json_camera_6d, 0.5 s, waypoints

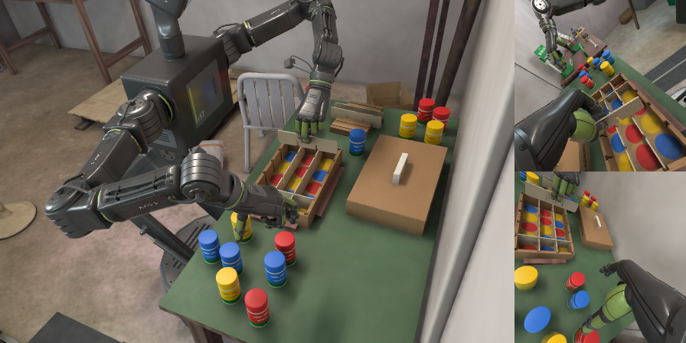R 16 113 854, 11 76 65, 91 -33 24, 96, tips 15 -12 123, 24 105 124, 6 106 125, -10 40 67, -22 39 60. L 136 -93 1139, 7 79 60, 46 -56 69, 0, tips 15 -39 124, 24 -52 125, 6 -52 125, -10 -42 56, -22 -42 51. Base. Camera 821, -10 -76 -65
{"right": {"position": [0.016, 0.113, 0.854], "rotation": [-0.400, -0.562, 0.724, 0.911, -0.334, 0.244], "gripper": 0.096, "thumb": [0.015, -0.012, 0.123], "index": [0.024, 0.105, 0.124], "middle": [0.006, 0.106, 0.125], "ring": [-0.010, 0.040, 0.067], "little": [-0.022, 0.039, 0.060]}, "left": {"position": [0.136, -0.093, 1.139], "rotation": [-0.885, -0.229, 0.406, 0.461, -0.563, 0.686], "gripper": 0.000, "thumb": [0.015, -0.039, 0.124], "index": [0.024, -0.052, 0.125], "middle": [0.006, -0.052, 0.125], "ring": [-0.010, -0.042, 0.056], "little": [-0.022, -0.042, 0.051]}, "base": [0.000, 0.000, 0.000]}

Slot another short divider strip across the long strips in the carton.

{"right": {"position": [0.016, 0.114, 0.855], "rotation": [-0.400, -0.562, 0.724, 0.911, -0.333, 0.244], "gripper": 0.096, "thumb": [0.015, -0.012, 0.123], "index": [0.023, 0.106, 0.124], "middle": [0.006, 0.106, 0.125], "ring": [-0.010, 0.040, 0.067], "little": [-0.021, 0.039, 0.060]}, "left": {"position": [0.092, -0.032, 1.112], "rotation": [-0.891, -0.215, 0.399, 0.448, -0.559, 0.698], "gripper": 0.000, "thumb": [0.017, -0.057, 0.117], "index": [0.021, -0.043, 0.121], "middle": [0.005, -0.044, 0.120], "ring": [-0.010, -0.042, 0.056], "little": [-0.022, -0.042, 0.051]}, "base": [0.000, 0.000, 0.000]}
